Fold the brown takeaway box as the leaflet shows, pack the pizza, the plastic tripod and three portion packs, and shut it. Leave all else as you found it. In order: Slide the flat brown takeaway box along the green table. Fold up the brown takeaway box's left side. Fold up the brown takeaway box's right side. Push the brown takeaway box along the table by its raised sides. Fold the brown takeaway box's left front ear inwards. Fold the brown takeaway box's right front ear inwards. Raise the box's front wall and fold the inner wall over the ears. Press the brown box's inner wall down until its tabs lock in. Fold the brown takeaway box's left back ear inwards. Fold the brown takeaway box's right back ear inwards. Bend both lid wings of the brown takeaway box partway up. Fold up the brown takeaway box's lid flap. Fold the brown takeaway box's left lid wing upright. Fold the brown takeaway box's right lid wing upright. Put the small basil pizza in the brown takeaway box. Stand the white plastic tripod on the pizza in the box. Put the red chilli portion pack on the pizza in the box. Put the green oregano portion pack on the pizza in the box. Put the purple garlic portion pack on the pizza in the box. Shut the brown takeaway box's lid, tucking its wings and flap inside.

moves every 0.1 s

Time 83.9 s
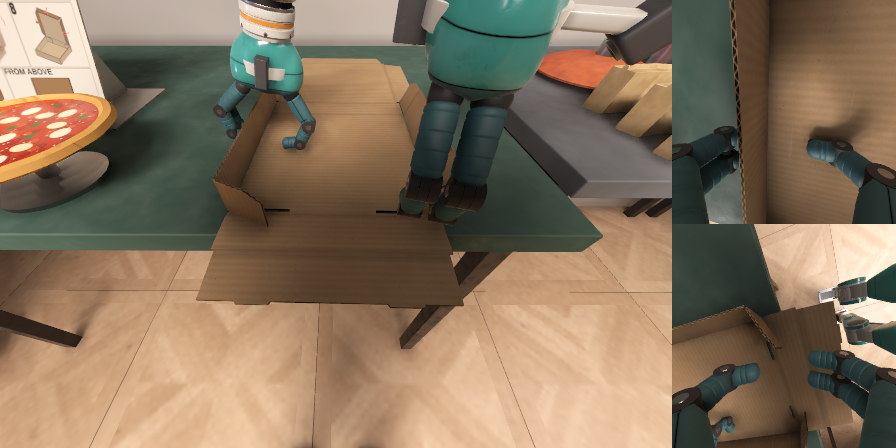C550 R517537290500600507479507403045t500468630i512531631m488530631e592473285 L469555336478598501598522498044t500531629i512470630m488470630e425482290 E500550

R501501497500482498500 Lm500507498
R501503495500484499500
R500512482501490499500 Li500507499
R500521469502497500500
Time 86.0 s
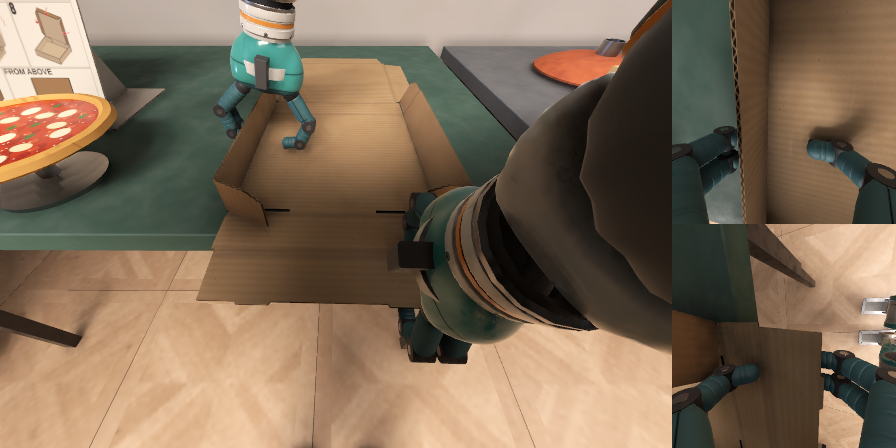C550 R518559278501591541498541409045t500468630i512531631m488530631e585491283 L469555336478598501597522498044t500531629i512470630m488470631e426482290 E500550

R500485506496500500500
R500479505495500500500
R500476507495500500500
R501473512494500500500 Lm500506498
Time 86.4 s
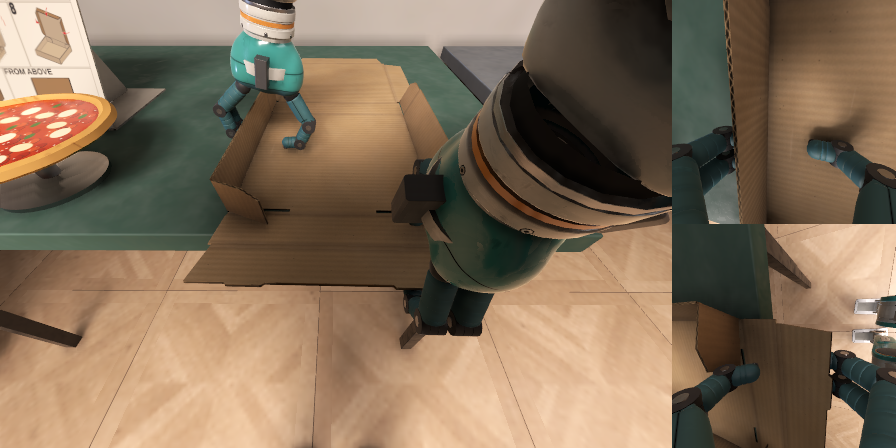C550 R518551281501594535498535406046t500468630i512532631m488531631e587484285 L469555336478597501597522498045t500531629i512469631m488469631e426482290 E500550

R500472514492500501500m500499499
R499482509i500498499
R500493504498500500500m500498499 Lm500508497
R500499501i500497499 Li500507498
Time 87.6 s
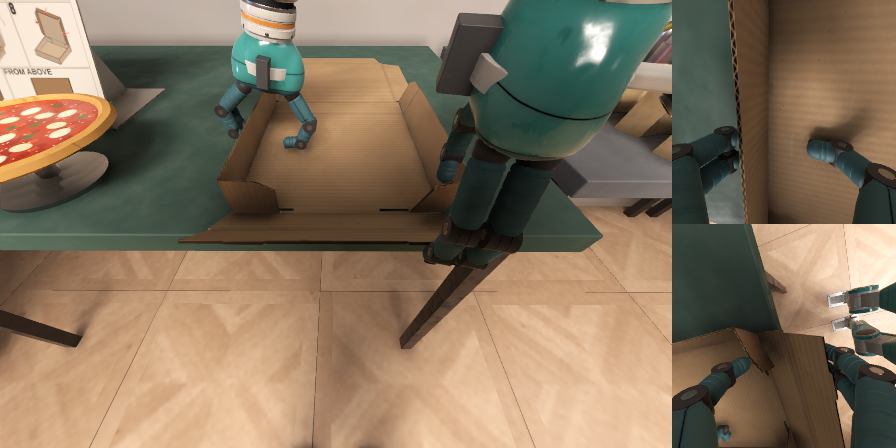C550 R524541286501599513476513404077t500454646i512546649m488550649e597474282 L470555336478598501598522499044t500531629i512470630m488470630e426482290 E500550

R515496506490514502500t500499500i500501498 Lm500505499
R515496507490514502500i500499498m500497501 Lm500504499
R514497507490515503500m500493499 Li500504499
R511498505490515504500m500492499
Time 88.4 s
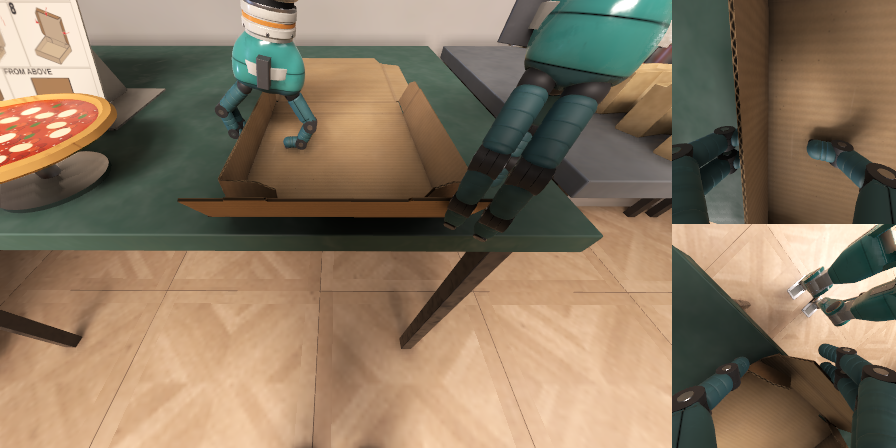C550 R532539288487598486437481424076t500453645i512545647m488547648e610473274 L470555336478598501598522499044t500531629i512470630m488470630e426482290 E500550

R505500503491515507500m500494498 Li500503499
R503501505490510508500
R502502508490505509500e507502493
R502503509491503510500
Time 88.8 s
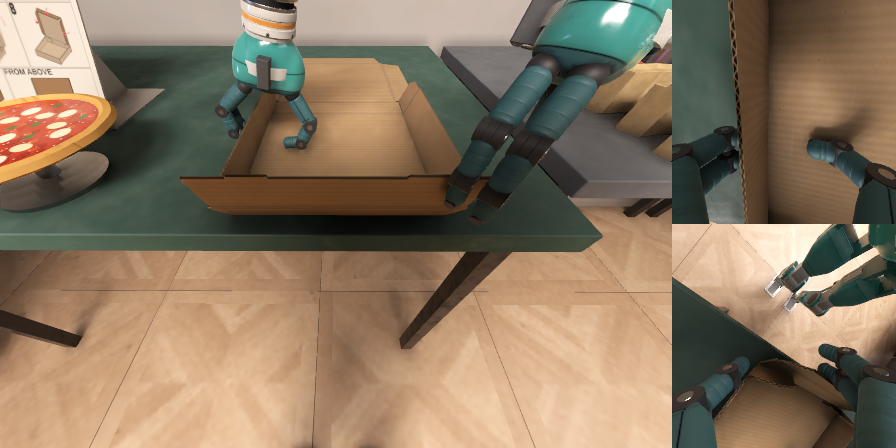C550 R532539290473593475432463437075t500453645i512545647m488545646e614474270 L470555336478598501598522499044t500531629i512470630m488470630e426482290 E500550

R502503509491503510500
R502503508491502511500 Lm500502500
R500503508491502510500 Li500503500
R493502509494503506500
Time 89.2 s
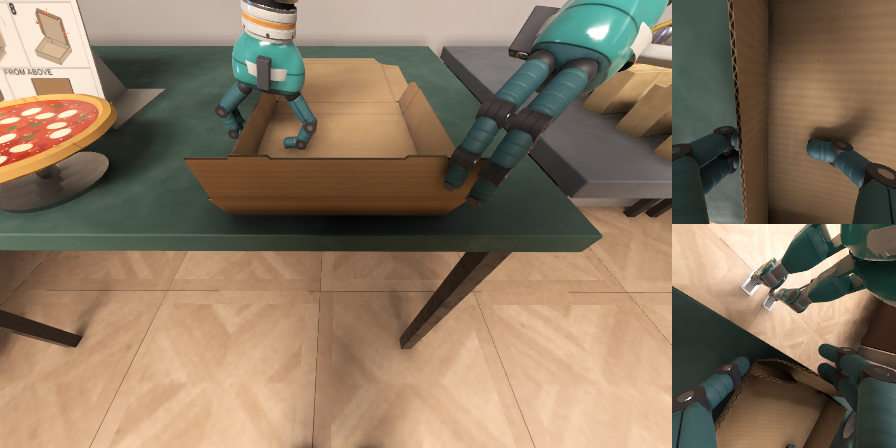C550 R532540293459584465436446445075t500453645i512545647m488545646e615478268 L470555336478598501598522499044t500530629i512470631m488470631e426482290 E500550

R484500510497503503500m500497500
R479500510
R479500511499502501500t500501500
R487499517498502503500m500500501 Lm500502499
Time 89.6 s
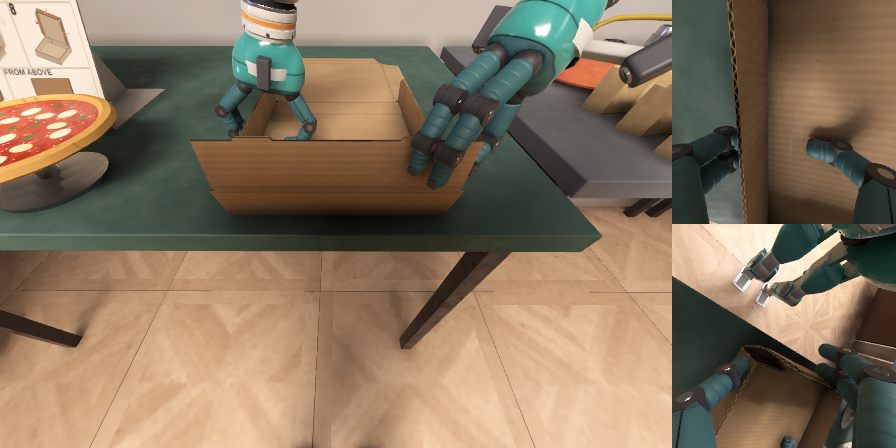C550 R525539297456582463436443449076t500451645i512545647m488543646e610481272 L469555336478597501597522499044t500530629i512469631m488469631e426482290 E500550

R495499523498501504500 Li500503499
R496501527501500501500t500503500m500501500 Lt500501503
R495503528504499497500
R493505525507499492500t500504501e483492515 Lt500502503m500503499
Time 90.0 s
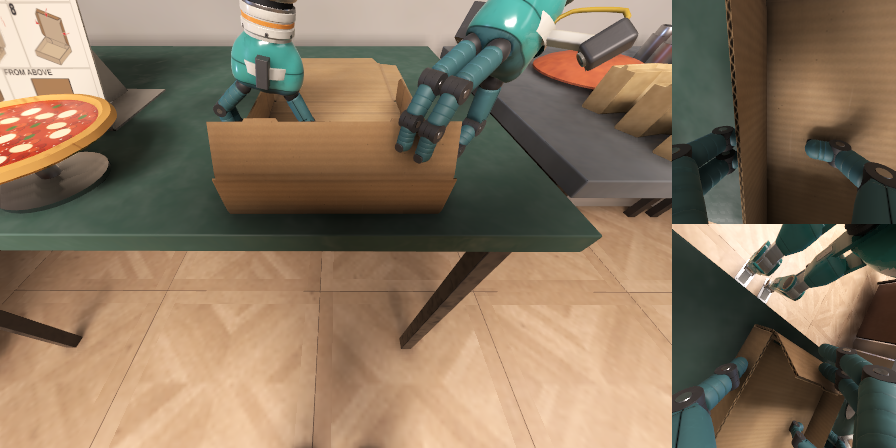C550 R524540307458584465435445448078t500452645i512545647m488547646e604482276 L469555337478597501597522499044t500529630i512468631m488469631e426482290 E500550

R493506522510500489500e485489515 Lt500503502
R493507517510501490500t500504501e488491511 Li500505499
R494507511508501491500t500503500m500497501 Lt500504502i500505498
R494506507508500491500t500505500i500497500m500494501 Lm500504498
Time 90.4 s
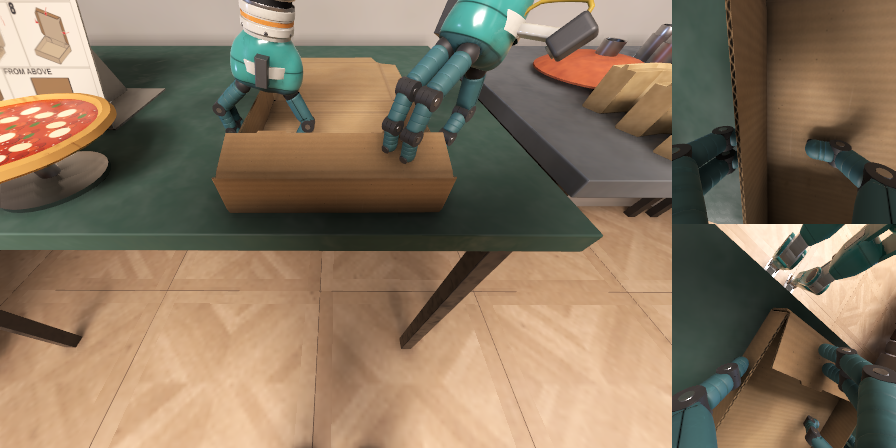C550 R523542312471593476428462442078t500452646i512545647m488550646e599478281 L469555337478597501597522499044t500529629i512469631m488469631e426482290 E500550

R494507506507500492500t500506500i500496500m500492501 Lt500504502i500505498
R496506507505500495500m500493501 Lt500504502
R498506509t500506500i500495500m500493501 Lt500504502m500504499
Rt500507499m500491500
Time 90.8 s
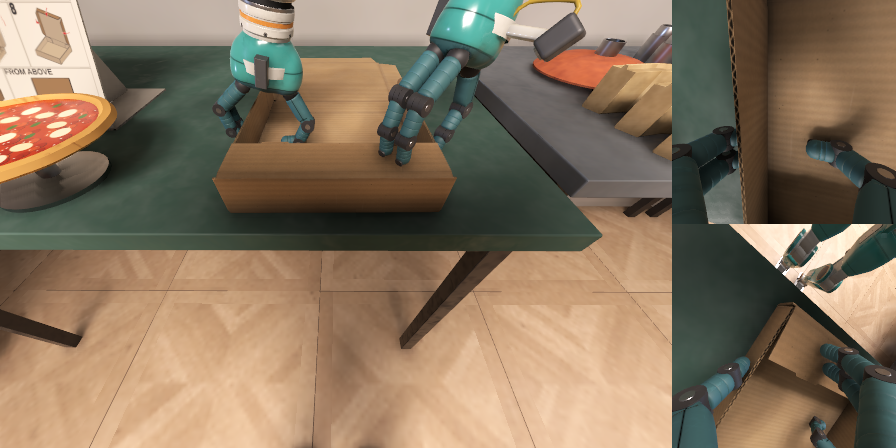C550 R523543314476595480426468441077t500454646i512547646m488551646e598476282 L469555337478597501597522499044t500530629i512469630m488469630e426482291 E500550

Rt500508499i500492500 Lt500504503i500505499
R497505505t500508499i500491500m500489500
Rt500509499i500490500m500489500
Rt500506500i500491500m500491500 Lt500505503
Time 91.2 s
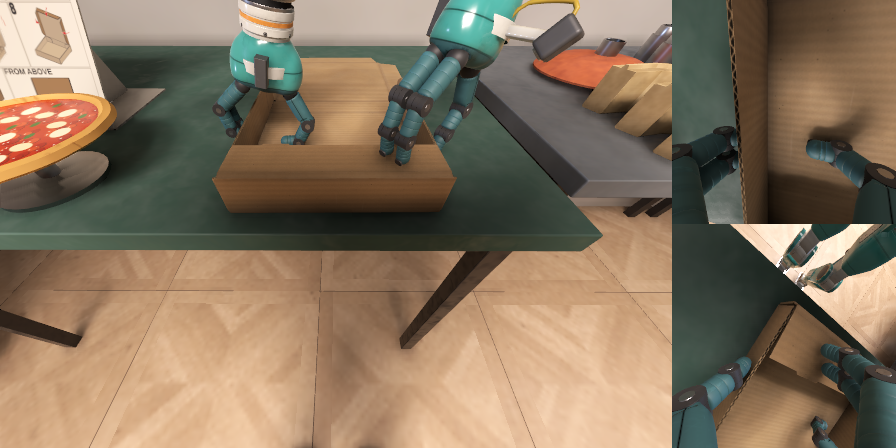C550 R524543314476595480425468441075t500456645i512548646m488549646e597477282 L469555337478597501597522499044t500530629i512469630m488469630e425482290 E500550

Rt500504500i500492500m500492500
Rt500502500i500494500m500494500
Rt500501500i500495500m500496500 L502505497499501500500m500504500
Rt500500501i500496500 L501497498498499494500
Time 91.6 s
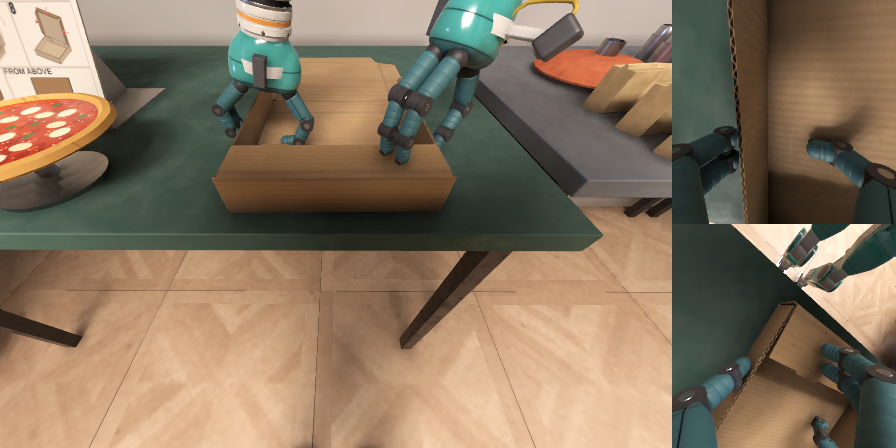C550 R523543314476595480426469441076t500455645i512547646m488548646e597476282 L469554336480598501598520500045t500531630i512470631m488470631e425482290 E500550

Rm500497500 L496488500499498488500m500503500
Rt500499500i500497501m500498501 L488480501500499485500t500501500
Rt500501500m500497501 L486474499500500486500t500498498
Rt500505500i500494501m500494501 L494472494i500499500m500499500
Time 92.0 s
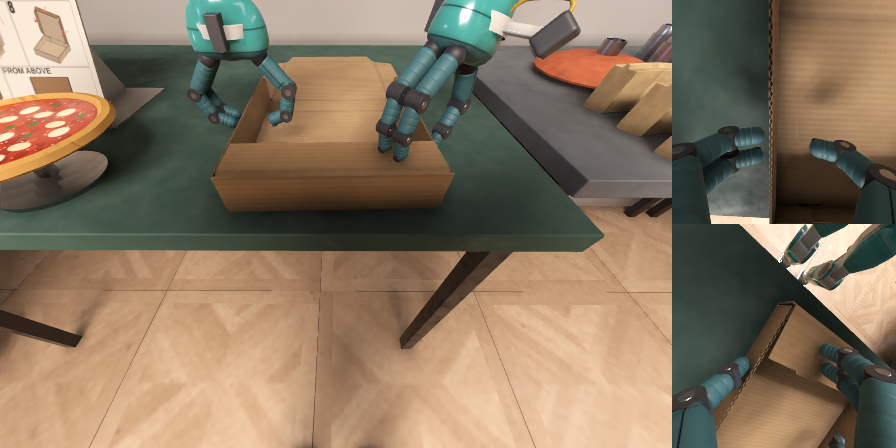C550 R523542315476595481426469441077t500453646i512546646m488548646e597476282 L465545336500600500600500501043t500533631i512474630m488472630e411479287 E500550

Rt500507499i500494500 L502469492i500497501m500497500
Ri500494500m500494500 L506467492t500499499i500496501
L505474492500497499500
Rt500504500i500495500m500495500 L505488490501490498500
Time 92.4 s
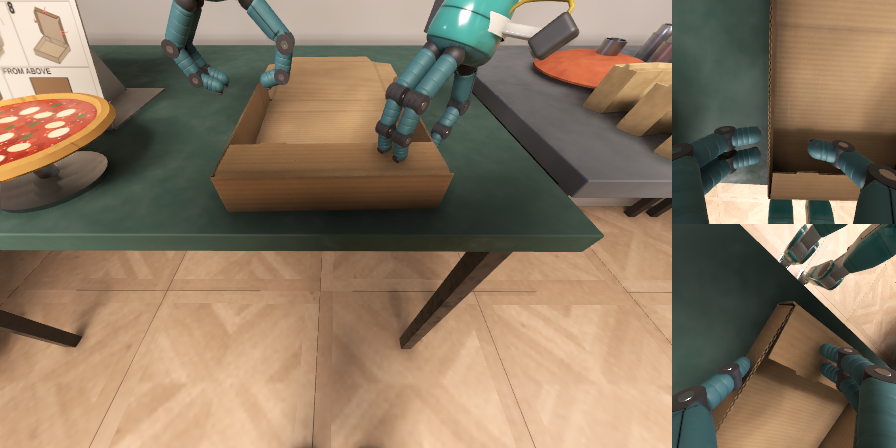C550 R523543315475595481426469441075t500455645i512546646m488548646e597476282 L467532332501600501600499505045t500532629i512470630m488470631e408473287 E500550

Rt500502500i500496500m500496500 L504499489502485497500
Rt500501500i500497500m500497500 L504502489503484496500
Rt500501500m500498500 L504502488503483496500
Ri500498500 L505502488503483496500
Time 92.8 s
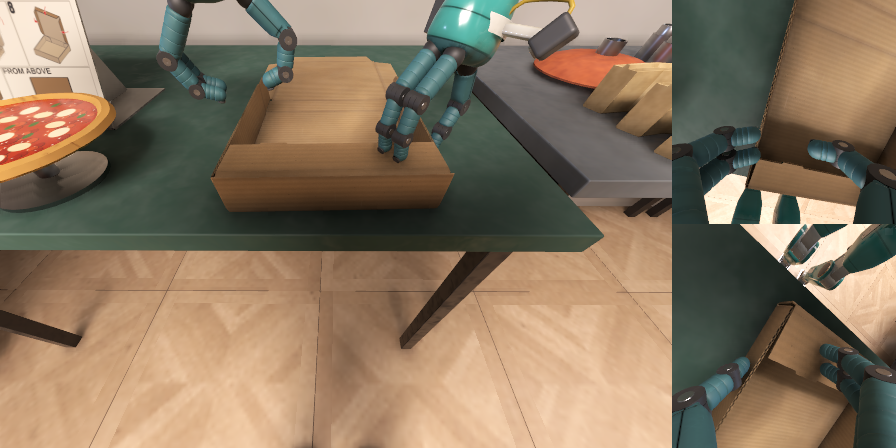C550 R523543315475595481426469441076t500454645i512546646m488548646e597476282 L470532327505600507595493530045t500532629i512470630m488470630e403474284 E500550

Rt500500501 L505502488503483497500
Rm500499500 L504501489503483497500
L505501489503484496500
Rt500504500i500496501m500496501 L505502489503484496500
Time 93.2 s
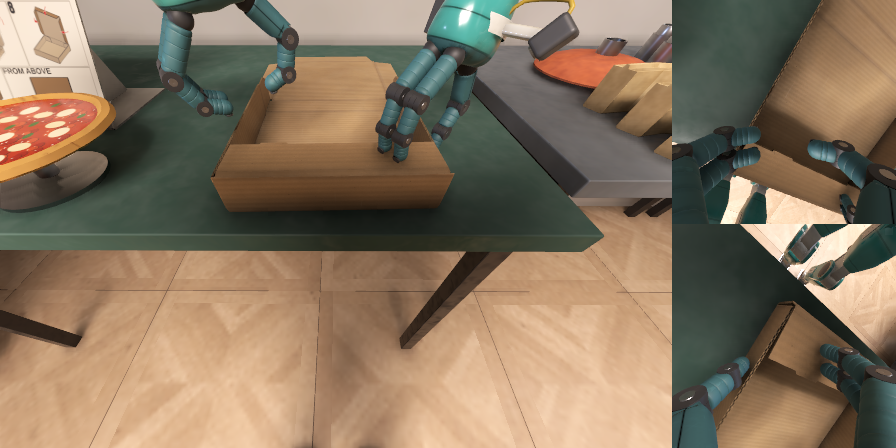C550 R523543315476595481426469441077t500453646i512547646m488548646e597476282 L472533322508599513586487549045t500532629i512470630m488470630e400476282 E500550

Rt500506499i500494500m500494500 L505501489503483497500
Rt500507499i500493500 L505501488503483497500
Rm500494500 L505501488503483496500
Rt500505500 L504501488503483496500
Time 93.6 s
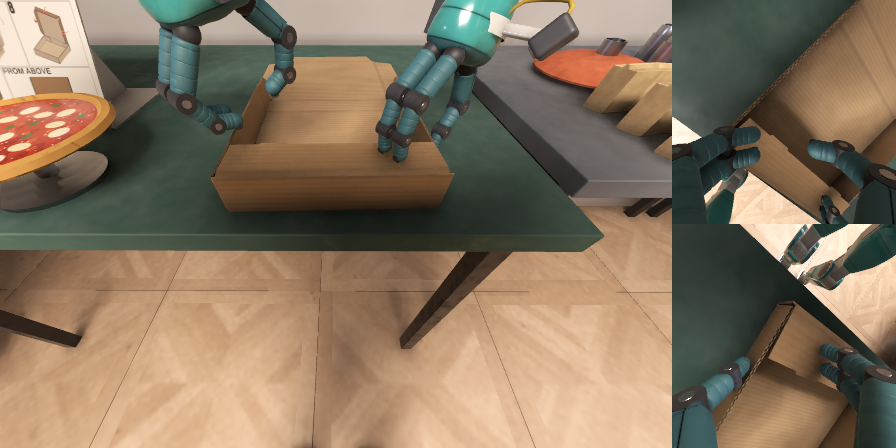C550 R523543315475595481426469441075t500454645i512546646m488548646e597476282 L474533316509597522567478571045t500532629i512470630m488470630e398478281 E500550

Rt500504500i500495501m500495501 L505501489503484497500
Rt500502500i500496501m500496501 L505502489503484497500
Rm500497501 L505501488504483496500
Rt500501500i500497500 L506501488504483496500e503505501
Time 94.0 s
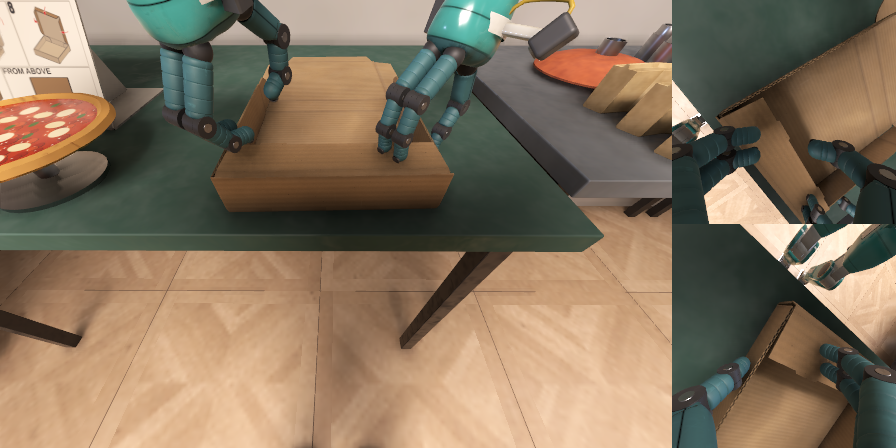C550 R523543315475595481426469441076t500454646i512547646m488548647e597476282 L476533311507595530545470584045t500532629i512470630m488470631e399481280 E500550

Rt500502500i500496500m500497500 L505501488503484497500
L505501489503484497500
Rt500503500m500496500 L505501489503483496500
L505501488503483496500
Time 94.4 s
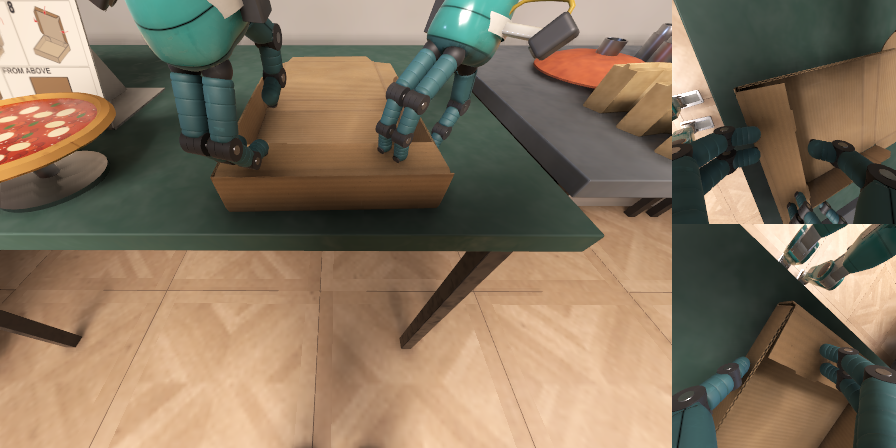C550 R523543315475595481426469441076t500454646i512546646m488548646e597476282 L479533306504593536521464591045t500532629i512470630m488470631e402485281 E500550

L505501489503483497500
Rm500497500 L506501489503483497500e513508504
Rt500502500 L505505491503487497500e510501504
L502514496503493499500e504499502
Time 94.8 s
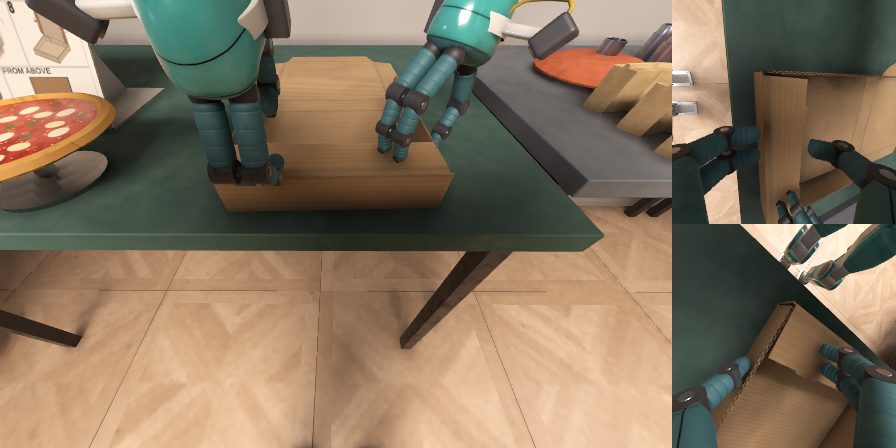C550 R523543315476595481426469441076t500454646i512546646m488548646e597476282 L481534302500591541500459591045t500532629i512470630m488470631e406488282 E500550

L500522500502498500500
L500524502502500500500
L500521502
L500514502501500500500
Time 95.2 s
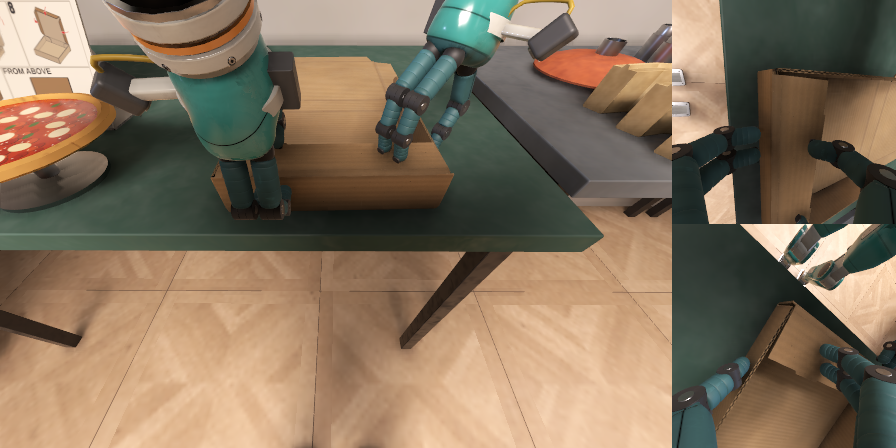C550 R523543315475595481426469441076t500454646i512546646m488548646e597476282 L481544303499590544499456590045t500532629i512470630m488470631e407491281 E500550

L500510501502500500500
L500509501
L499508501
Ri500497500 Lt500500501
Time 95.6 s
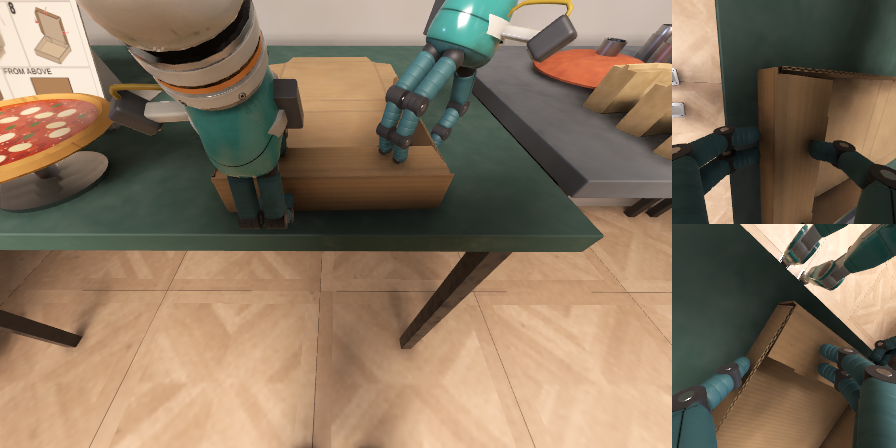C550 R523543315476595481426469441075t500454645i512546646m488545646e597476282 L481546303500589546499454589045t500532628i512470630m488470630e407493280 E500550

Rt500501500
Rm500501500
Lt500499502
R503500502500498500500t500505500i500494501m500497500 L499503501498500500500t500499503
R509494508499496501500t500513499i500488500m500491500 L499504503495499500500
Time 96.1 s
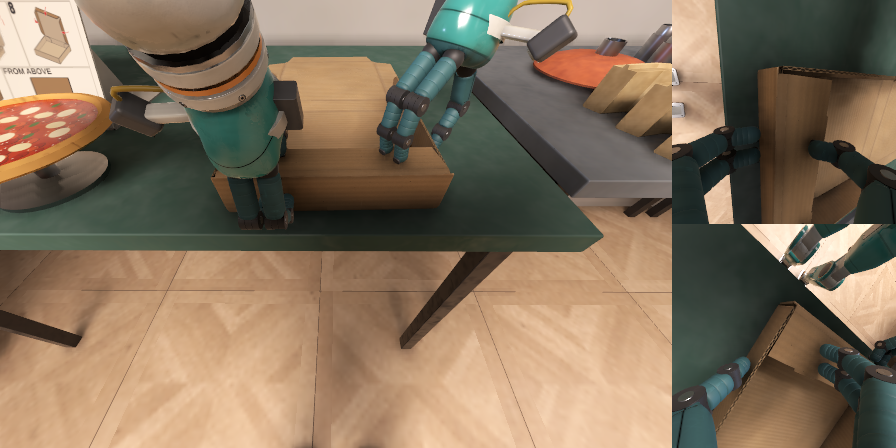C550 R523543315476595481426469440073t500455645i512545646m488545646e597476282 L481547303500589545499455589045t500532628i512470630m488470631e407493280 E500550

R511484512500495500500t500523497i500481498m500483499 L498504504493499500500
R507475510502496497500t500522495i500482496m500482498 L498504504492499500500
R503471506504497495500t500492498i500504497m500503497 L498505504493499500500t500501503
R501481502t500489494i500503487m500501486 Lt500502503
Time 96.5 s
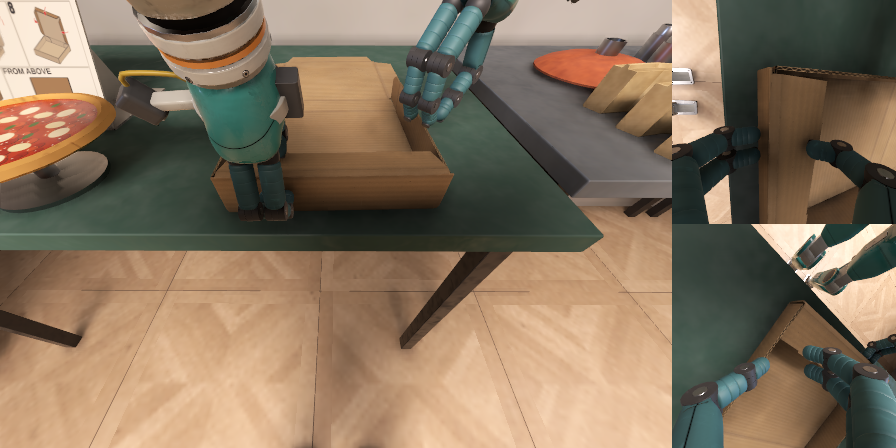C550 R526535319479596481429472436036t500476642i512528644m488529645e597471283 L481547304499593538498462592044t500530629i512470630m488470630e406492281 E500550

R500494501t500493489i500502487m500501486 Lt500502503
R500501501500500500500t500506491i500503500m500504501 Lt500502503
Rt500510496i500497502m500498503
Rt500496500i500499497m500499496 L500500500500500500500
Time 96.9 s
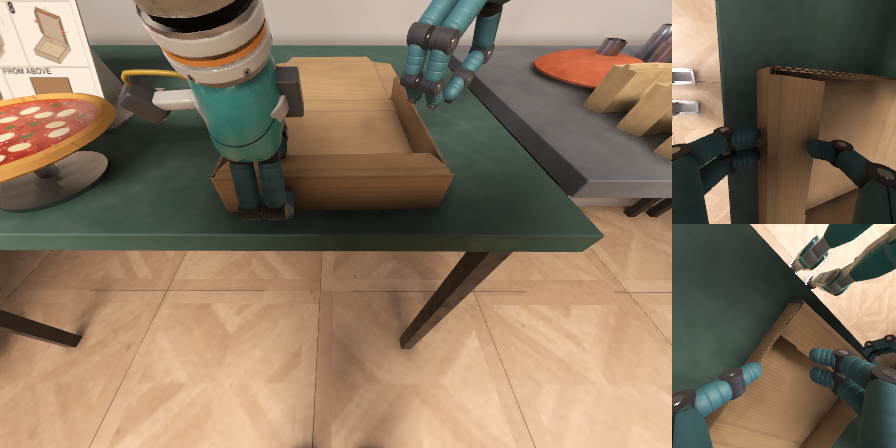C550 R527532320481597483429474434047t500471634i512534638m488535640e597470283 L480547305499593537497463593045t500531630i512470630m488470630e406492281 E500550

R500500500t500493500i500499493m500499493 Lt500502502
Rt500495496i500501494m500501494
Rt500501497i500502500m500502500 Lt500501501
Rt500508496i500496499m500495499
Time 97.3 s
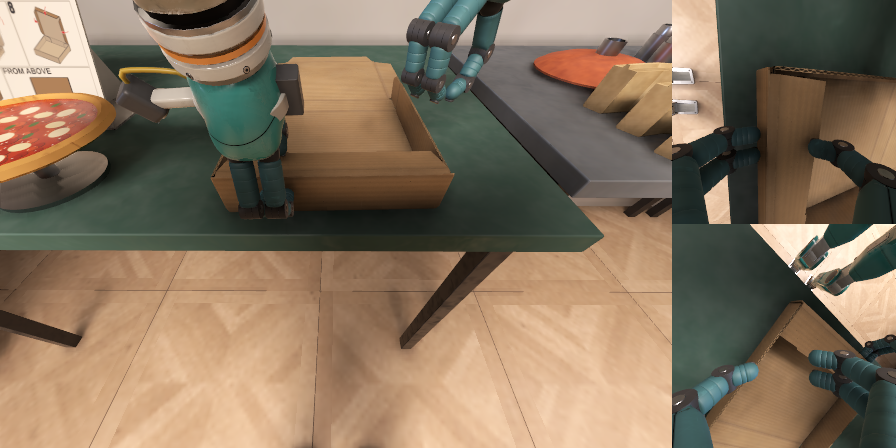C550 R527531319481597483429474434048t500467631i512532631m488532632e597470283 L481547305499593538497462593046t500532631i512470630m488470631e407492281 E500550

Rt500513496i500491498m500490497 Lt500501500
Ri500490496m500490496
R500495501501500499500t500496500i500502500m500502499 L499504501t500501500
R501486501502499497500i500506501 L499506501498500500500t500499500
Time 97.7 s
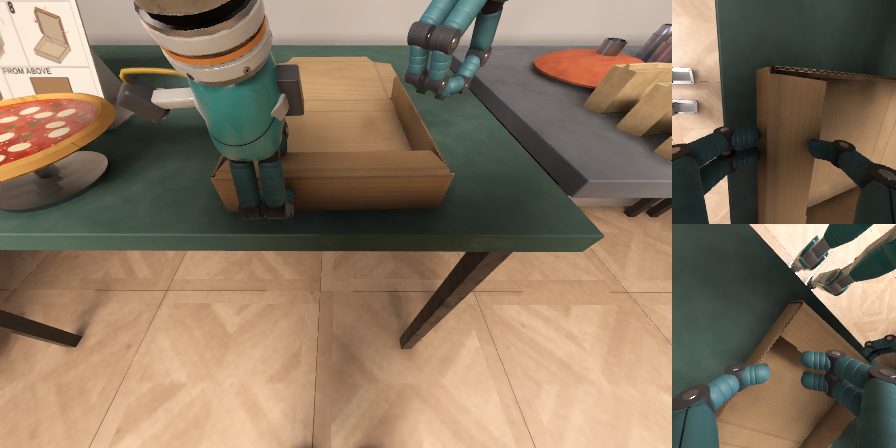C550 R527531320482597483429475434030t500477628i512524629m488524630e597469283 L481547305499593537497463593046t500533630i512470630m488470630e406492280 E500550

R497489504503503496500 L498506500497500500500
R491500508503510496500
R487509510502514495500i500501500
R485510511501516495500
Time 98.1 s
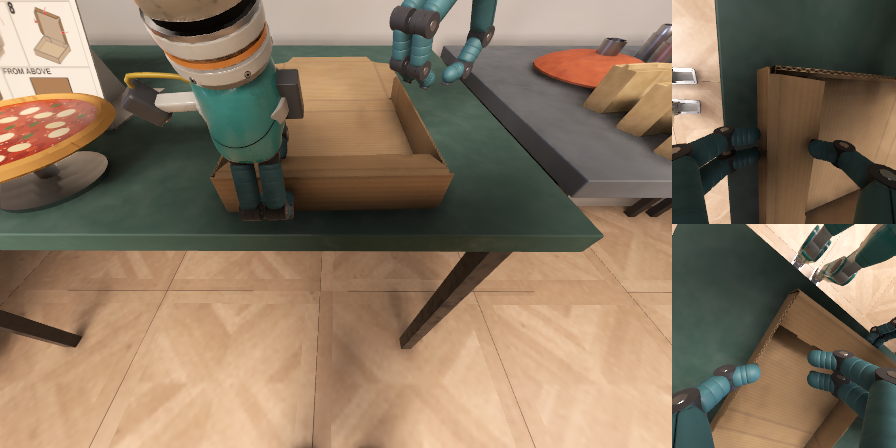C550 R524529323487598489420483443045t500468629i512530631m488530631e593468286 L480548305500593536498464593046t500532629i512470630m488470631e406493280 E500550

R485509511502516496500
R486509510502516496500 Lt500499501
R486510510502516496500
R485510511502516495500
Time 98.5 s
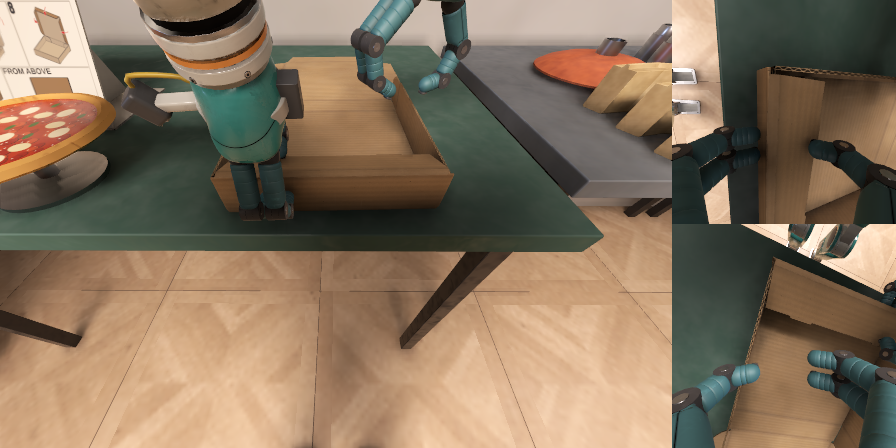C550 R518534327491599494407489464045t500468629i512530631m488530631e585469289 L480548305500593536498464593046t500532629i512470630m488470631e406493280 E500550

R486509511502515495500
R486510510502515496500 Lt500498501
R486510510502516496500
R486510510502516495500
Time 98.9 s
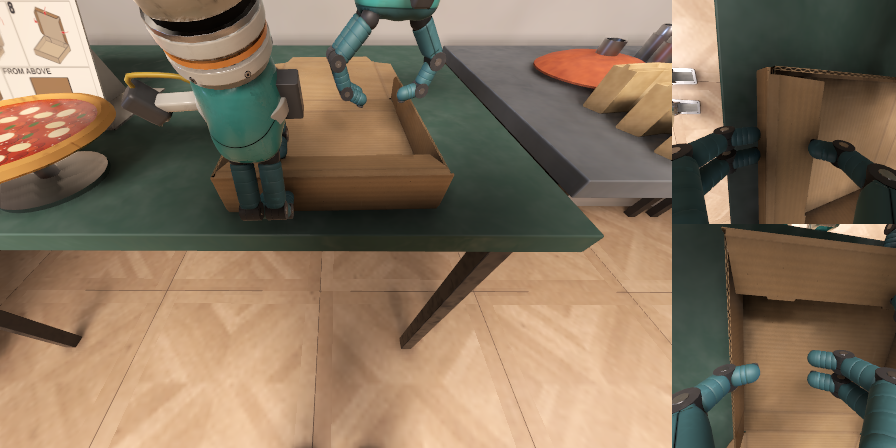C550 R511538332497600498401497487045t500468629i512530631m488530631e575471291 L480548305500593536498464593046t500532629i512470630m488470631e406493280 E500550

R489516508502511497500e481503503
R495526504501505499500
R500532501
R500535500
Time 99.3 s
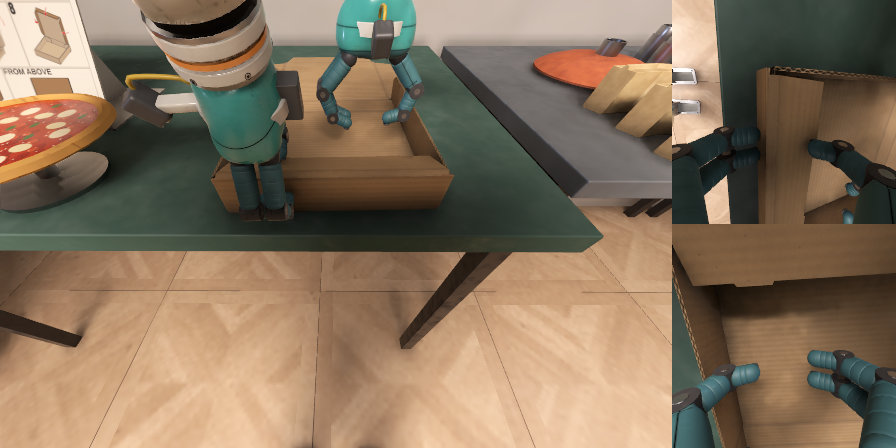C550 R509548334500600499400500498045t500468629i512530631m488530631e569475292 L480548305500593536498464593045t500532630i512470630m488470631e406493280 E500550

R500527500
R500517500
R500510500
R500509500
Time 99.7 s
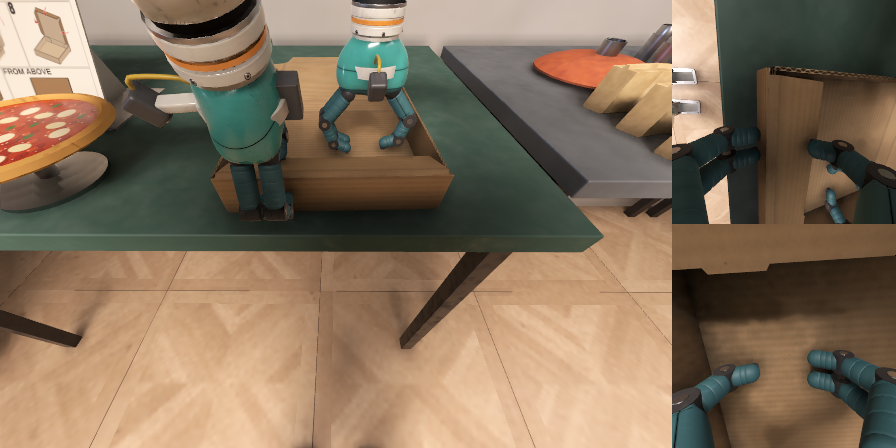C550 R509557334500600500400500497045t500468629i512530631m488530630e568480291 L480548305500593536497464593045t500531630i512470630m488470631e406493280 E500550

R500507500
hold
Ri500501501
Rt500501501
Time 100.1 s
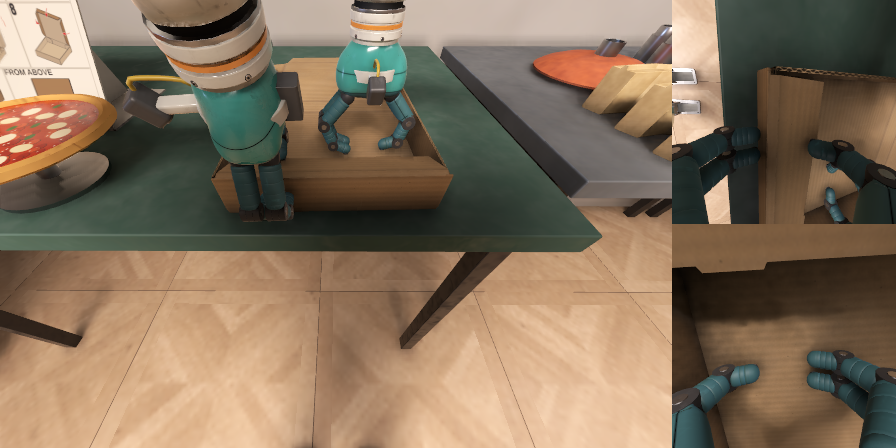C550 R509557334499600500400499497045t500468629i512530630m488530630e567481291 L480548305500593536497464593045t500532630i512470630m488470630e406493280 E500550

hold
Ri500502502m500502502 Lt500498500i500501500m500501500
L499503501495500501500i500505500m500505500
L500505502488500500500
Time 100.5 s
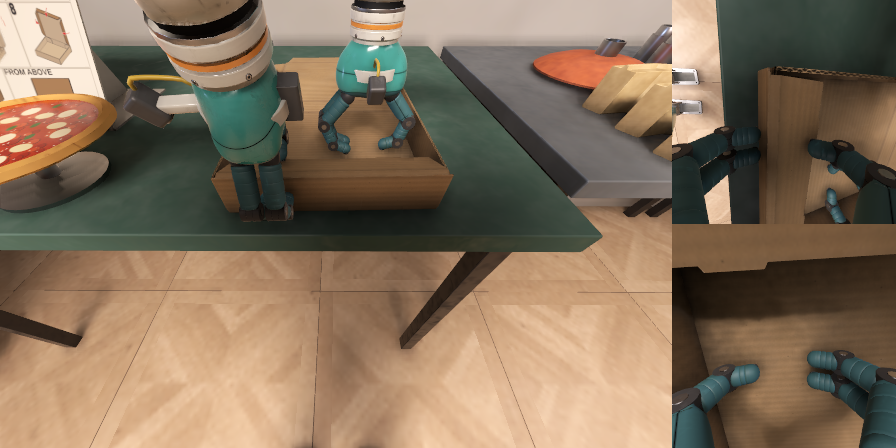C550 R509557334500600500400500497045t500468629i512530630m488530630e567481291 L480548305499594533498467594044t500531630i512471630m488470631e407493281 E500550

Rm500502502 L500506501486500500500t500499500i500505500m500505500
Ri500502502 L500506500487500500500t500499500i500501500m500501500
Rt500501501 L500508499488500500500t500496499i500501499m500501499
Rt500501502 L500509498489500499500
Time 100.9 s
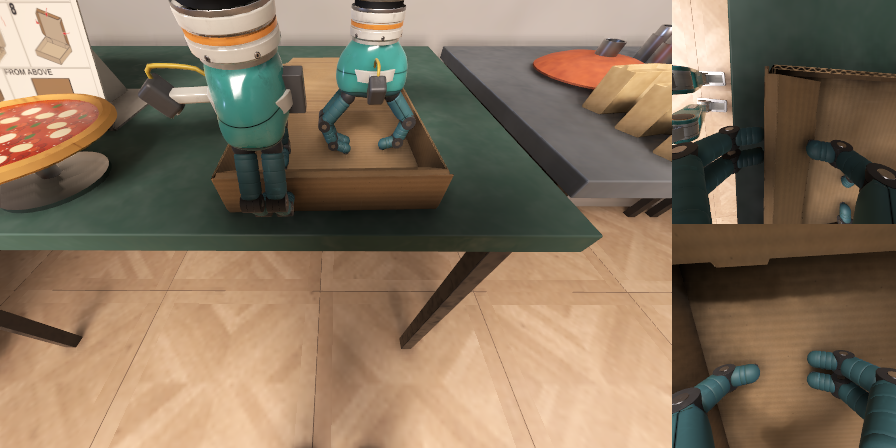C550 R509557334499600500400499497045t500468629i512530630m488530630e568481291 L480551304499599515497485599039t500530628i512474630m488474630e408492281 E500550

Ri500503503m500503503 L500508497490500499500
L500508497493500500500t500499501
L500507496494500500500
Rt500501501 L500506497495500500500
